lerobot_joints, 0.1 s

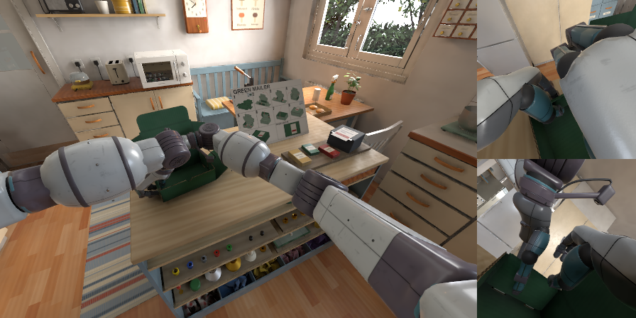R joints 83 20 -56 64 140 -61 -94, 821 112 112, 5 78 -62, -18 62 77, 47, tips 21 24 153, 30 91 155, 6 91 154. L joints 104 29 -91 98 54 -107 170, 770 95 34, 37 -13 -92, 6 -98 16, 4, tips 27 -47 152, 31 -73 154, 5 -71 152. Torso joints 459. Base. Head -19 38. Camera 208 -28 550, 75 -26 -61, -33 -95 0
{"right_j1.pos": 83.3, "right_j2.pos": 20.1, "right_j3.pos": -56.0, "right_j4.pos": 63.7, "right_j5.pos": 139.5, "right_j6.pos": -61.2, "right_j7.pos": -94.4, "right_grip.pos": 40, "right_thumb_x.pos": 21.3, "right_thumb_y.pos": 23.8, "right_thumb_z.pos": 153.4, "right_index_x.pos": 29.7, "right_index_y.pos": 91.2, "right_index_z.pos": 154.5, "right_middle_x.pos": 5.7, "right_middle_y.pos": 91.2, "right_middle_z.pos": 154.3, "left_j1.pos": 104.0, "left_j2.pos": 28.7, "left_j3.pos": -91.4, "left_j4.pos": 98.5, "left_j5.pos": 53.8, "left_j6.pos": -107.3, "left_j7.pos": 170.0, "left_grip.pos": 3, "left_thumb_x.pos": 27.2, "left_thumb_y.pos": -47.4, "left_thumb_z.pos": 152.0, "left_index_x.pos": 30.9, "left_index_y.pos": -72.6, "left_index_z.pos": 153.7, "left_middle_x.pos": 5.4, "left_middle_y.pos": -70.5, "left_middle_z.pos": 152.2, "t1.pos": 458.9, "forward.pos": 0.0, "left.pos": 0.0, "turn_left.pos": 0.0, "pan.pos": -19.0, "tilt.pos": 37.9}

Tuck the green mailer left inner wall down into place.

{"right_j1.pos": 84.2, "right_j2.pos": 19.4, "right_j3.pos": -56.3, "right_j4.pos": 62.2, "right_j5.pos": 139.7, "right_j6.pos": -63.2, "right_j7.pos": -93.9, "right_grip.pos": 35, "right_thumb_x.pos": 21.3, "right_thumb_y.pos": 29.3, "right_thumb_z.pos": 152.4, "right_index_x.pos": 29.7, "right_index_y.pos": 88.4, "right_index_z.pos": 154.1, "right_middle_x.pos": 5.7, "right_middle_y.pos": 90.5, "right_middle_z.pos": 153.8, "left_j1.pos": 103.9, "left_j2.pos": 28.7, "left_j3.pos": -91.3, "left_j4.pos": 98.3, "left_j5.pos": 53.9, "left_j6.pos": -107.0, "left_j7.pos": 169.9, "left_grip.pos": 0, "left_thumb_x.pos": 31.6, "left_thumb_y.pos": -63.9, "left_thumb_z.pos": 146.0, "left_index_x.pos": 29.7, "left_index_y.pos": -59.5, "left_index_z.pos": 148.7, "left_middle_x.pos": 6.0, "left_middle_y.pos": -66.7, "left_middle_z.pos": 150.3, "t1.pos": 458.8, "forward.pos": 0.0, "left.pos": 0.0, "turn_left.pos": 0.0, "pan.pos": -18.9, "tilt.pos": 37.9}
